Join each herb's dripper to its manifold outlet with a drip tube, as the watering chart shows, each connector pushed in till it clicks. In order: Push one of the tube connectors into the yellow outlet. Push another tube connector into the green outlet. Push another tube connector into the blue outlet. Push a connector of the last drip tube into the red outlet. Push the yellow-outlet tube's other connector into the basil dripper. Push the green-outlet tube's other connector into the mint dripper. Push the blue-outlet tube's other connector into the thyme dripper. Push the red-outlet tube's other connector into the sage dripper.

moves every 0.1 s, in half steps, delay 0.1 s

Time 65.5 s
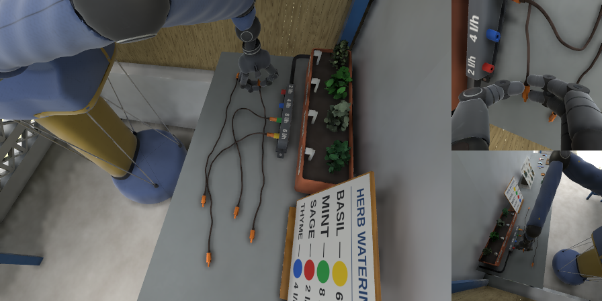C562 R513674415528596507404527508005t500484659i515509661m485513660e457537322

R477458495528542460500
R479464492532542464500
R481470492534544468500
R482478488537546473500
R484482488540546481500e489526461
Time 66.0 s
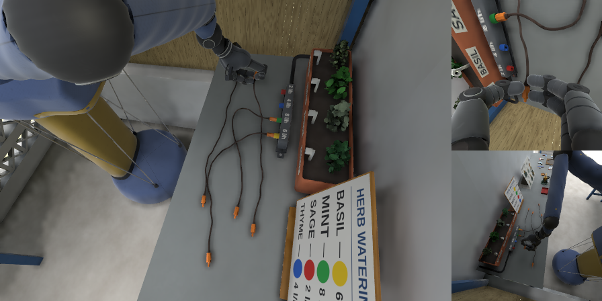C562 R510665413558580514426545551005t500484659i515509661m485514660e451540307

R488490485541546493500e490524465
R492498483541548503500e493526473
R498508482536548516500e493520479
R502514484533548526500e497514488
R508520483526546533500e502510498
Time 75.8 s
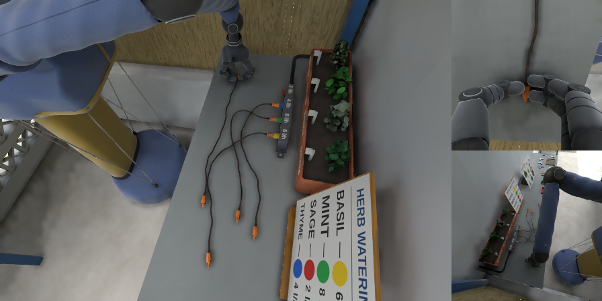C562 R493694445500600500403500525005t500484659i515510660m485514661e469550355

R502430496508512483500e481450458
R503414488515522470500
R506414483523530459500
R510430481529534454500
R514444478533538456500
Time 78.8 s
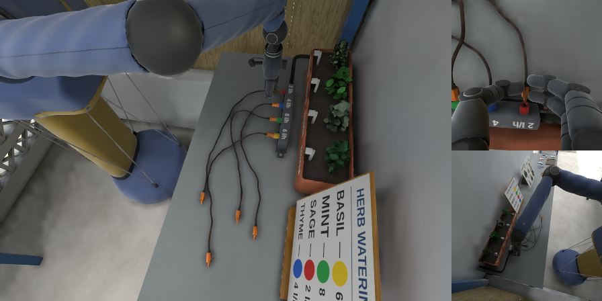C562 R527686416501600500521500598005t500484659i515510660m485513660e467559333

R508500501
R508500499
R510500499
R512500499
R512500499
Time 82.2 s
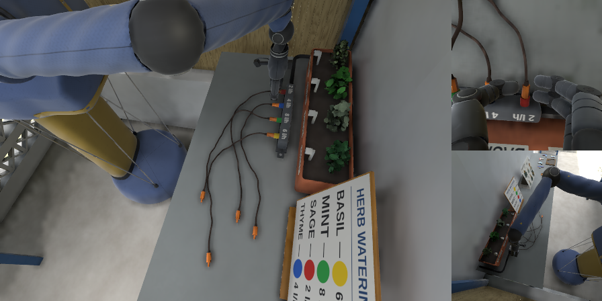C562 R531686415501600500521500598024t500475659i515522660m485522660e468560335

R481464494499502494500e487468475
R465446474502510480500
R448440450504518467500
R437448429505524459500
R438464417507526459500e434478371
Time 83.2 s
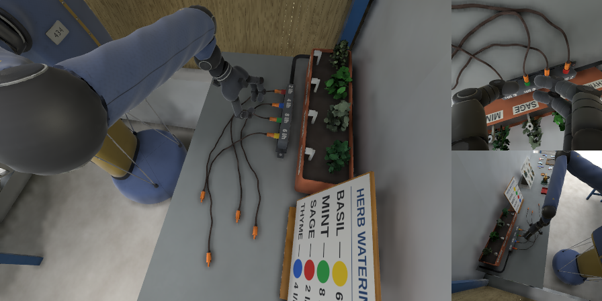C562 R506668377555583498548470582024t500475659i515522660m485522660e438550282

R451496391506526479500e423520408
R453496389506524485500e415522411
R455496389505524489500e409520414
R454498387505524493500e402520417
R456498384506524497500e392524418
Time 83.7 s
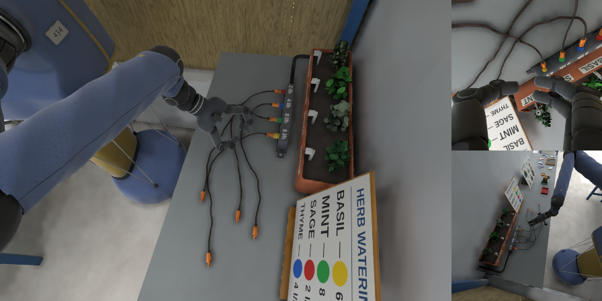C562 R493666346565576489561458567024t500475659i515522660m485522660e413556258

R458500384506524501500e386526423
R460502386507524505500e385522433
R460500386507524509500
R460500386510524515500
R460502386512524519500e388526455
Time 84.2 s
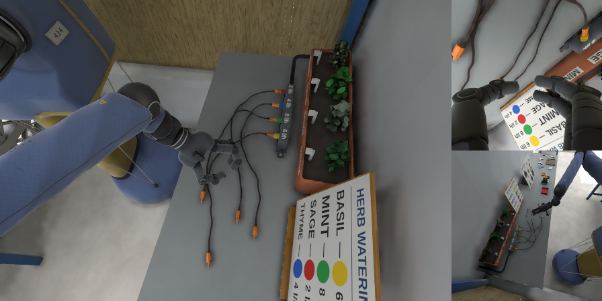C562 R482666314556581482576457549024t500475659i515522660m485522660e380563239

R462504386515526522500e401524465
R463504390517528528500e423518477
R463508392520528534500e438512483
R465510395523528538500
R468514399521530540500
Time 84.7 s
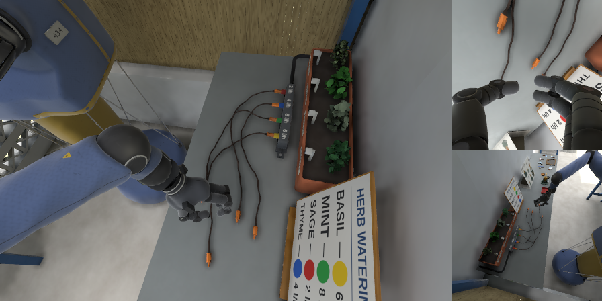C562 R471669283529595489594474521024t500475659i515522660m485522660e359568233

R471522411519528540500
R475530424517524538500
R482532452511514527500e533492508
R491528479504508514500e523492505
R497516494501504506500
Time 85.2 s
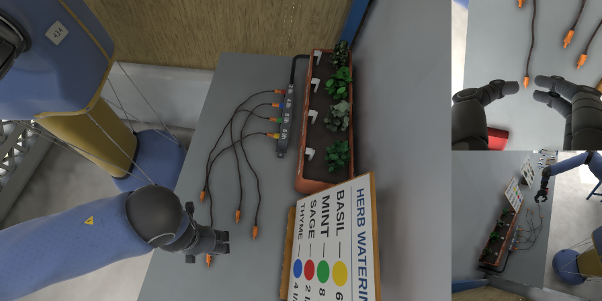C562 R465676266501600500600499502024t500475659i515522660m485522660e363568234

hold
hold
hold
hold
hold
hold
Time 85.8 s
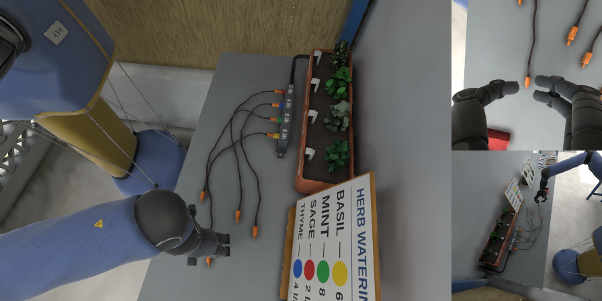C562 R465677266500600500600500501024t500475659i515522660m485522660e364568234

hold
R500514500
R504532496500502500500
R503550492500504500500
R501560492500506498500
R500556496
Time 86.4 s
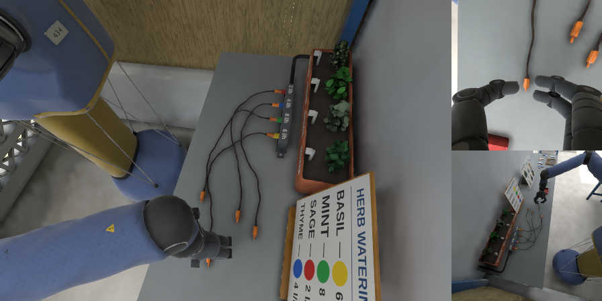C562 R466685264500600500600500499024t500475659i515522660m485522660e367570234

R498546498t500505499i500496500m500495499
R498530500t500506499i500495500e508500503
R498516500m500495500e504500502
R498506502t500503500i500495500m500495500
Rt500503500i500495500m500495500
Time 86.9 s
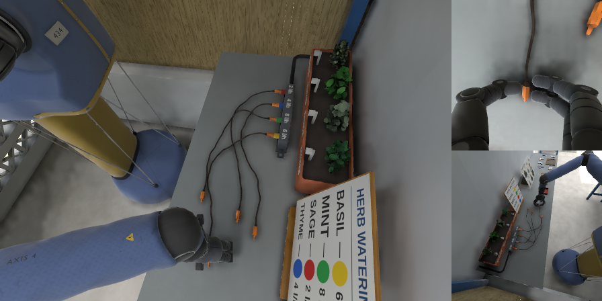C562 R466695264500600500600500498014t500481658i515518660m485518660e368572235

Rt500503500i500495500m500495500
Rt500504500i500495500m500495500
Rt500499500i500495500m500501500
Rt500498500i500495500m500501500
Rt500501499i500501500m500498499
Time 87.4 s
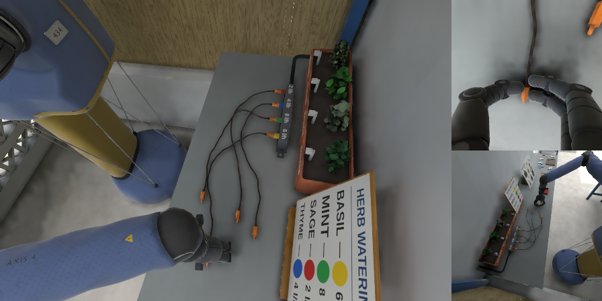C562 R466695264501600500600499498007t500483659i515510660m485514661e368572235

Rt500505498i500499499m500495498
Rt500507497i500498498m500494497
Rt500504499i500498499m500496499
Rt500504498i500498499m500495498
Rt500505498i500497499
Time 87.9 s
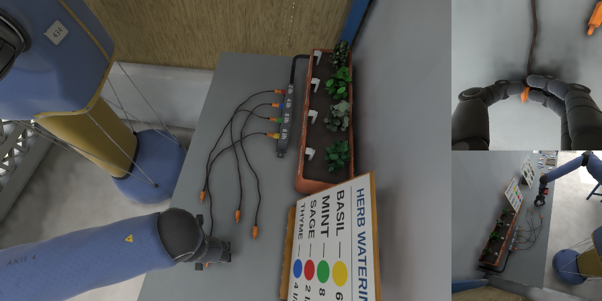C562 R466695264501600500600499498005t500484659i515510660m485513660e368572235

Rt500506497i500497498m500494497
Ri500496498
hold
Rt500507496m500493497
hold
Rt500508495i500495497m500492496
hold
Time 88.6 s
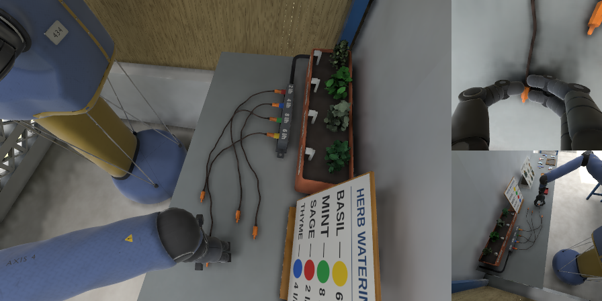C562 R466695264501600500600499498004t500484659i515509660m485513660e368572235

hold
R498482502t500510495i500494497m500491496
R501460508498498496500
R507428523493492489500
R511404541490486481500t500510494i500493496m500489495e469484496
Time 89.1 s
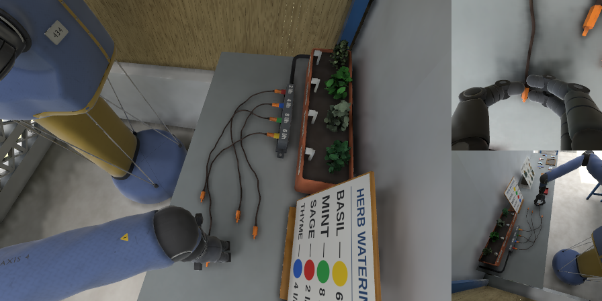C562 R466689265503600499600497499004t500485659i515509660m485513661e364571234

R517398558485482474500e465482494
R518404570482478470500e471488495
R522410580480476468500e490486501
R524418588478474468500e504480504
R527426595478472470500e521472508
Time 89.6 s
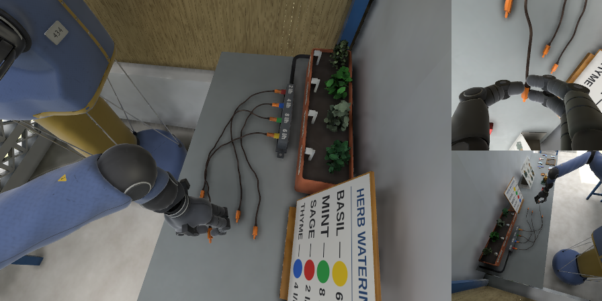C562 R472663282530594486594473520004t500485659i515509660m485513661e360566233

R528434599481472472500
R529442607481474474500t500509495i500494497m500490496
R529452609484474480500t500510494m500490495
R532458615484472484500t500509495e585450536
R532466617486474486500i500495497m500491495e592446543
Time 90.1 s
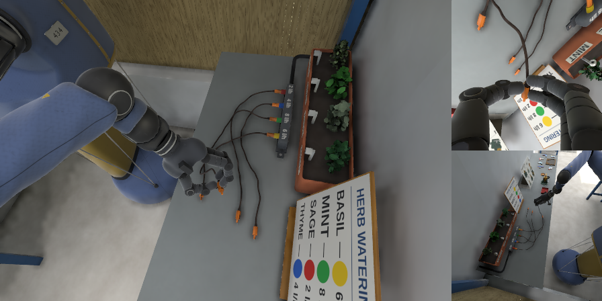C562 R481646309555581480578460549004t500484659i515509660m485513661e377554240

R533474623489474489500t500508496m500491496e599450551
R534482621491474495500t500509495e600454559
R536488621494474499500t500508495e596458565
R540494620494474503500e595462571
R544498618493474509500t500509495
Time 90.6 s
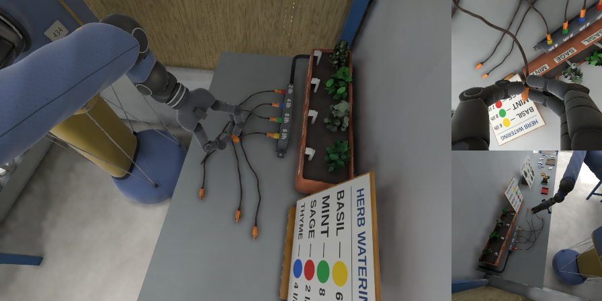C562 R492641342563576487561461569004t500484659i515508660m485513661e406540258

R550502617493474513500t500510495i500494497m500490495
R556508612494474517500t500508495i500495497m500491495e586484578
R561512608494474521500t500509495i500494497e580486581
R569514605495474527500t500510494m500490495e579492587
R576518598494474531500t500511493i500493496m500489494e579500591
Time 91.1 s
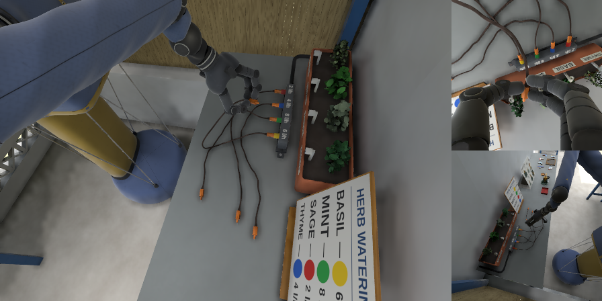C562 R507643373552585496547475585004t500485659i515508660m485513661e432535282

R581520591494474535500e580504599
R585524585494474537500e581510609
R587530574495474539500e578518616
R588532564496476537500e575524624
R585536550498480532500t500510494i500494496m500490495e569532625
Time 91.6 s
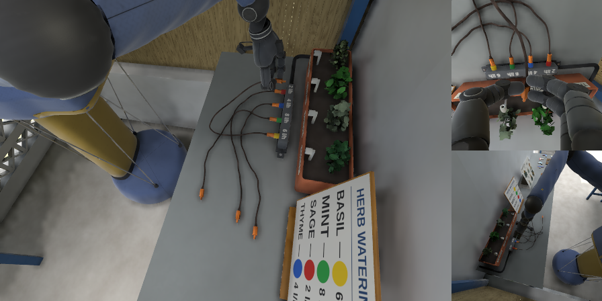C562 R532651397516599500528495596003t500485659i515508660m485513661e454538314

R581540539497484529500t500511493i500493496m500489494e561534628
R565538524498490520500
R542530511499494508500
R520516500500498500500t500511494
Rt500510494i500494496m500490495
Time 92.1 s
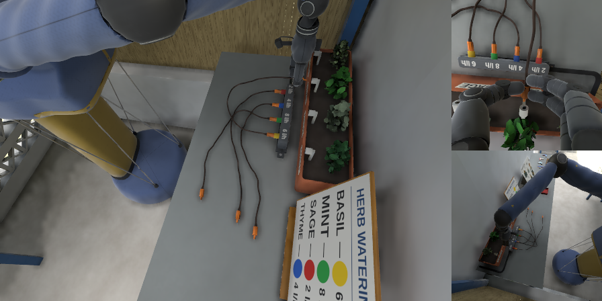C562 R547659402499600500520500598003t500485659i515508660m485513661e464545335

Rt500508495i500495497m500491495
hold
hold
R500500502t500510494i500494496m500490495
R502498502498498498500t500512493i500493496m500489494
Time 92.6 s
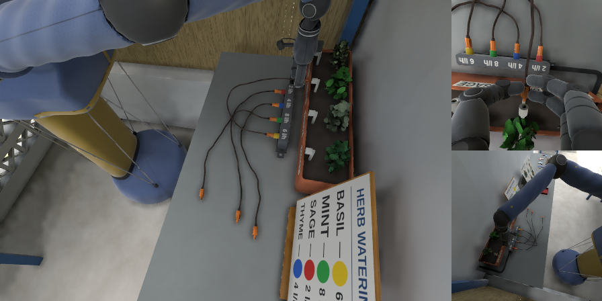C562 R547659402500600500520500598004t500484659i515508660m485513661e464545335

R506496501
R508496501
R508498501
R508500499
R508500499
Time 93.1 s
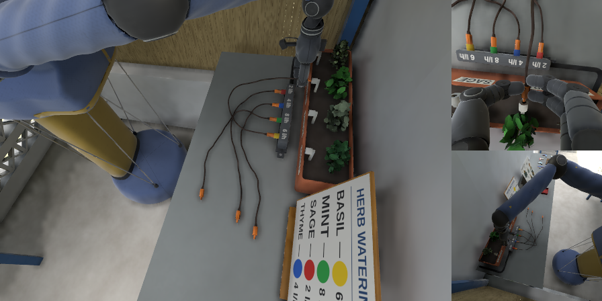C562 R549659401501600499519501598003t500485659i515508660m485513661e465545337

R510500499
R510500499t500513492i500492495m500487493
R512500499t500514491i500491494
R512500499t500516490i500489493m500485492
R514500498
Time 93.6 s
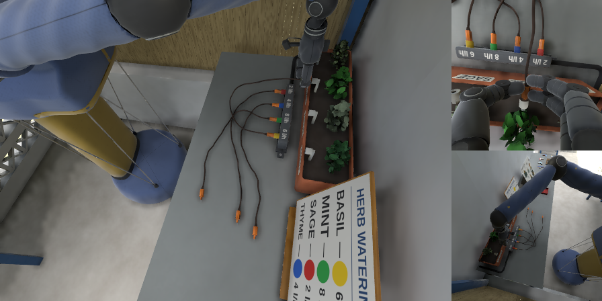C562 R551659401501600499519501598003t500485659i515508660m485513661e465545338

R514500498
hold
hold
R500500502
R496498502
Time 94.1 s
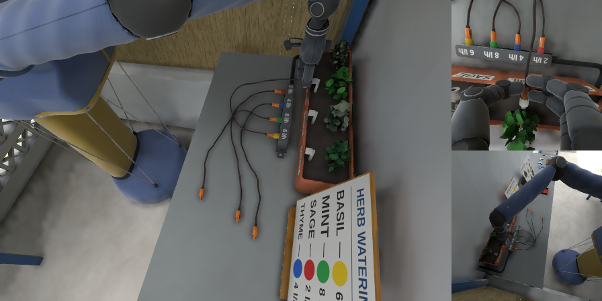C562 R552659400501600499519501598003t500485659i515508660m485513661e465546338

R494498503
Rt500515491i500490494m500486492
Rt500513492i500492495m500487493
Rt500514492i500491495m500486493
Rt500514491i500491494
R496500504t500509493i500496496m500491494
R498500504t500499497i500506499m500502497
Rt500492500i500512500m500509499
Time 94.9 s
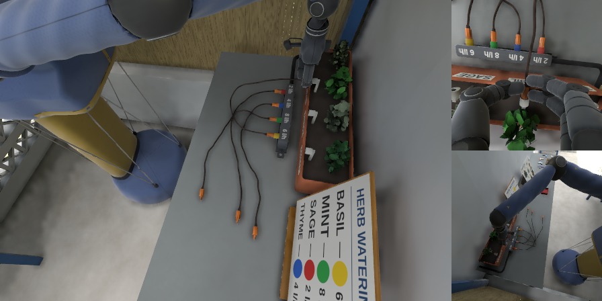C562 R552659401501600499519501598004t500484659i515509659m485513661e465546338

Rt500491501i500514500m500510499
Rt500492501i500510501
Rt500497499
Rm500501500
hold
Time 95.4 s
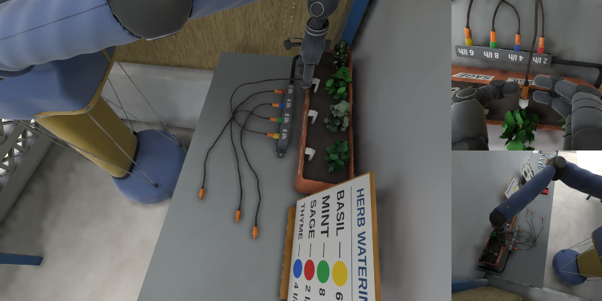C562 R552659401501600499519500598024t500476658i515522660m485523660e465546338

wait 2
R488484501500500496500
R478468499501502494500
R454456489502510484500e469466427
R433456482503518475500e453464393
R418458472506524467500e440470370
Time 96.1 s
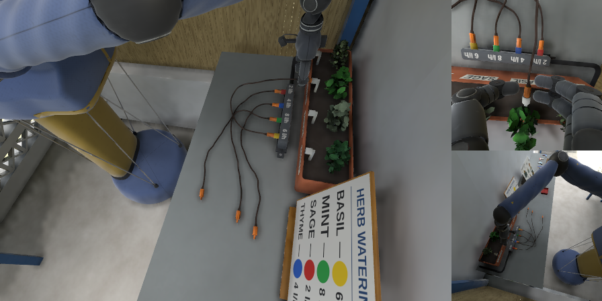C562 R546652399510600499524498597024t500476658i515523660m485523660e458539323

R413472464510528465500e434486367
R410480456512530462500e430496371
R409488448514532462500e429506379
R411490442516534462500e428510386
R412496434518534466500e429518398
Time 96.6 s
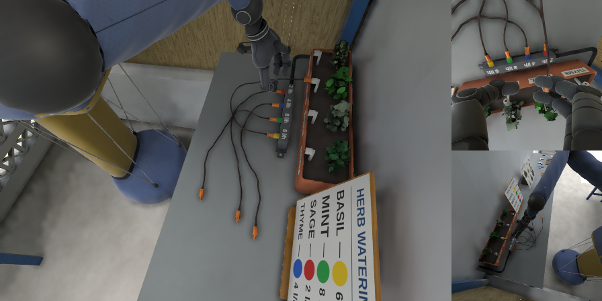C562 R523645387544590501546476585024t500476658i515523660m485523660e439537290

R419498425519534470500e428522404
R425500414519536474500e427524410
R434502405518536480500e426526416
R444504400516536486500e424528420
R452508397517536492500e418528423
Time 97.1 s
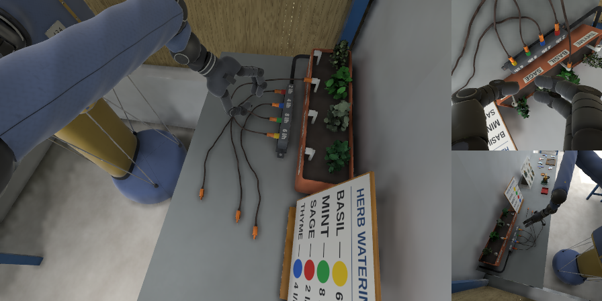C562 R502644361566575496563448557024t500476658i515523660m485523660e418544265

R459512392518536500500e413530426
R465516391519536506500e411532432
R473520392520536512500e414532440
R477526394520538520500e423530449
R482532399521538526500e437526461
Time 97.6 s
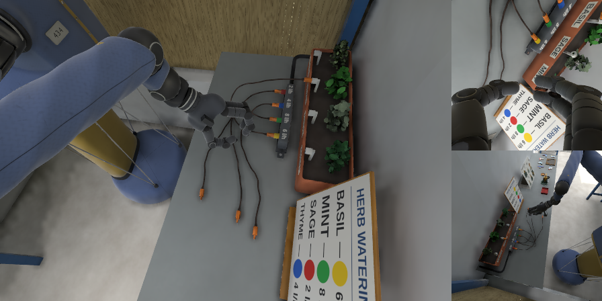C562 R493649330558581489581445522024t500476658i515523660m485523660e394552248

R487540407522536532500e455522473
R489546411522536536500e472520483
R490552417521536540500e495516495
R493558424519536542500e517516504
R496564432517534542500e534516512
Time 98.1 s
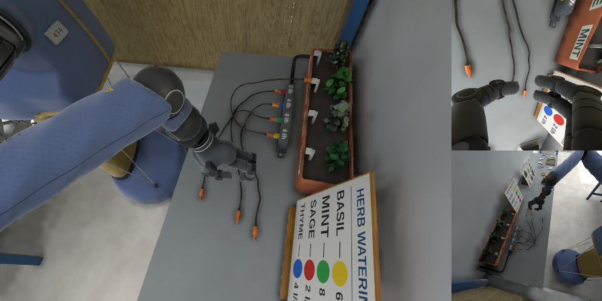C562 R490661308528596493595472486024t500476658i515523660m485523660e389558244

R497568444513528539500e544518517
R497562460508522529500e542516517
R497548478504512516500e528510513
R497526492501504506500e515510506
R498508500e504504502
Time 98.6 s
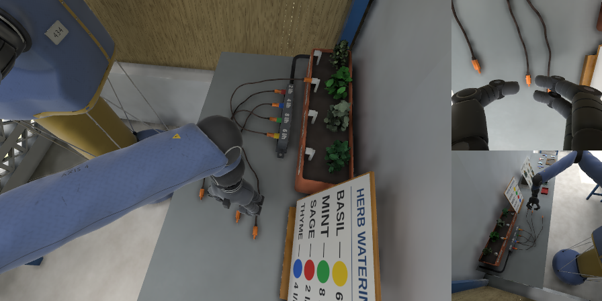C562 R489677296500600500594500465024t500476658i515523660m485523660e397561247

Re504504502
hold
hold
hold
R500514500500492500500
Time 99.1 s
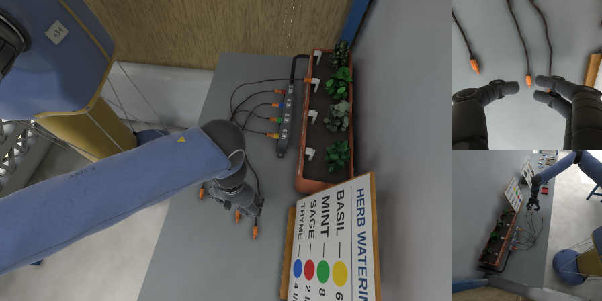C562 R489678297500600500594500466024t500476658i515523660m485523660e397562247

R500532496500486500500
R502550496500482500500
R502558496500482500500e513516505
R500554498500488500500
R500542502t500504500i500496500m500496500
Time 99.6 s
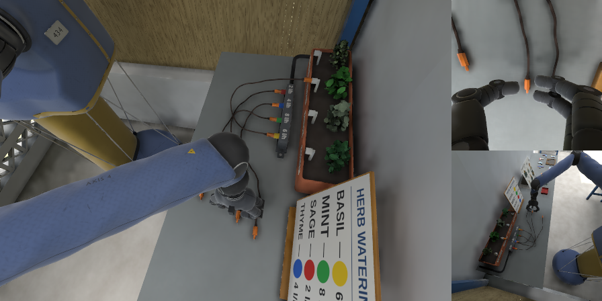C562 R490690295500600500598500479024t500476658i515523660m485523660e400566248

R498530500500498498500t500505500i500495500
R498518500i500495500m500495500
Rt500503500i500495500m500495500
Rt500503500i500495500m500495500
Ri500495500m500495500
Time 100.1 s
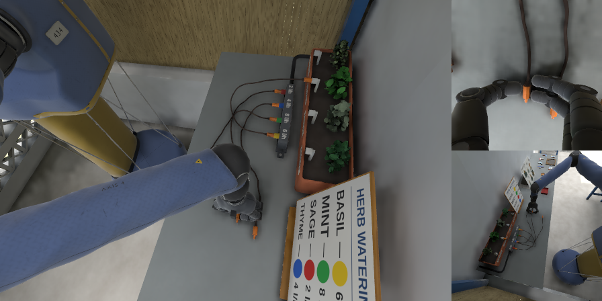C562 R490695295500600500598500480013t500481658i515516660m485517660e401568248

R498500502t500503500i500495500m500495500
Rt500504500i500495500m500501500
Rt500499500i500495500m500501500
Ri500495500
Ri500494499
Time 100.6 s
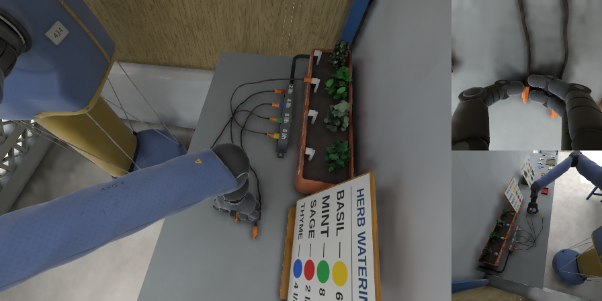C562 R490695295500600500598500480007t500483659i515510661m485515660e401568248

Ri500494499
Rt500502500i500499499
Rt500505499i500498498m500497499
hold
Ri500497498
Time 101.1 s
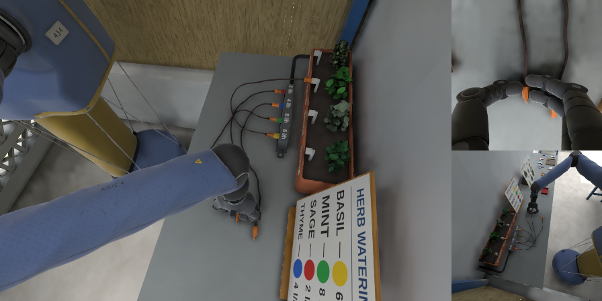C562 R490695295500600500598500480006t500483659i515508660m485515660e401568248

hold
R498498502
R498482502m500497499
R496460504498498496500
R493426511495492489500t500504498i500496498m500496499e466470486
